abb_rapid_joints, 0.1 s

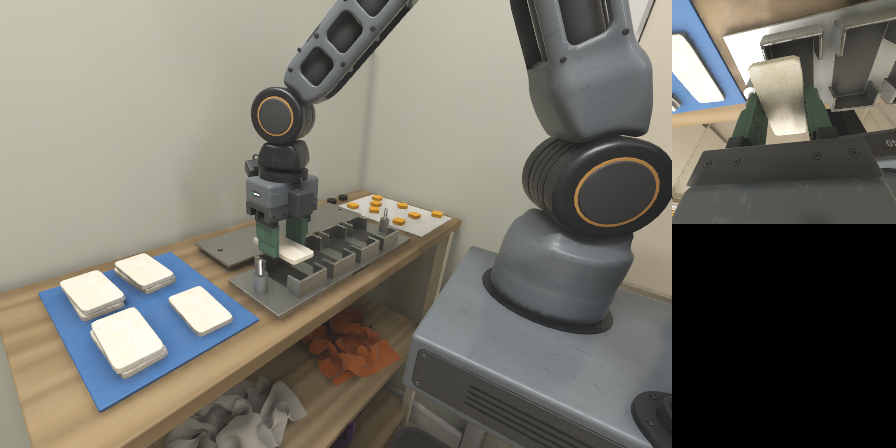R joints -23 20 120 0 39 29, 414 153 943, 0 1 -100, -11 -99 -1, 44. Torso joints 523. Base. Camera 109 482 1164, 49 -78 -38, -83 -56 7
MoveAbsJ [-23.2,20.3,120.2,0.4,39.1,29.3], vmax, fine, tool0;
g_MoveTo 43.7;
Set_torso [523.2];
Set_base [0.0,0.0,0.0];

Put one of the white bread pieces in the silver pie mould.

MoveAbsJ [-22.1,21.1,121.8,0.1,36.9,28.4], vmax, fine, tool0;
g_MoveTo 43.0;
